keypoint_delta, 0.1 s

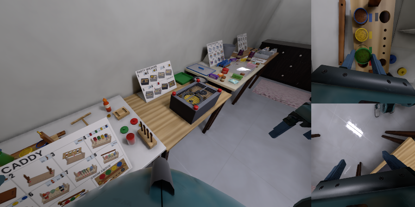R 474 323 193, 0 100 0, -100 0 4, 110. L -684 459 172, 17 98 11, 54 0 -84, 47. Base. Camera 606, 0 67 74, 100 0 0

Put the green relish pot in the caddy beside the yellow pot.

R500500500 L499507499495500507505500490 B500500500
